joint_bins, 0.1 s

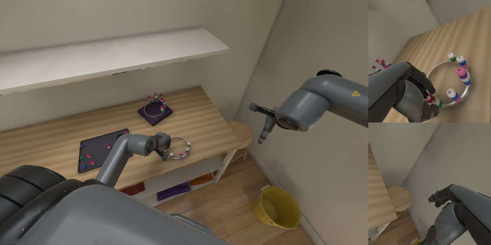R joints 70 71 -65 118 -125 81 -98, 520 -145 1073, 0 0 -100, 96 -28 0, 96, tips 17 -13 122, 29 106 123, 6 107 125, -18 107 121. L joints -26 13 6 121 -160 60 172, 410 246 851, 0 1 -100, -100 2 0, 21, tips 16 -28 123, 25 -65 125, 6 -65 124, -13 -40 67. Torso joints 752. Camera 121 26 1501, 58 23 -78, 36 -93 0

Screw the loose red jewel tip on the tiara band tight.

128 129 128 128 128 127 128 255 128 128 128 128 128 128 128 128 128 128 128 128 128 128 128 128 127 128 128 47 129 127 128 128 131 127 128 130 128 128 128 128 128
